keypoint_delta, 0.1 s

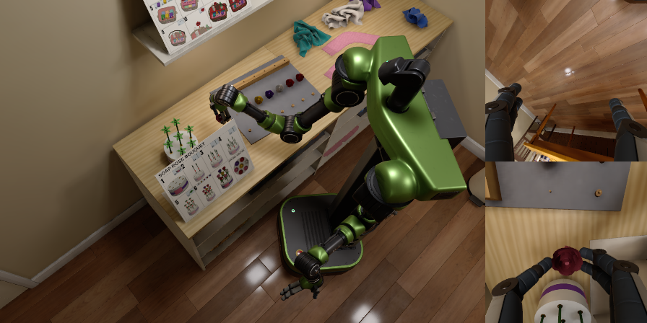R -98 1405 982, 1 100 -1, 66 -2 -75, 38, tips 0 -28 145, 12 28 146, -12 27 147. L 249 1563 190, -30 88 -37, 94 33 2, 126, tips 0 75 145, 12 -74 147, -12 -74 147. Base. Camera 2367, 1 88 47, 100 -1 0

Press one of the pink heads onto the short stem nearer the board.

R461471453512501488493500511t500507499i500494499m500495499 L500500500500500500500500500 B500500500
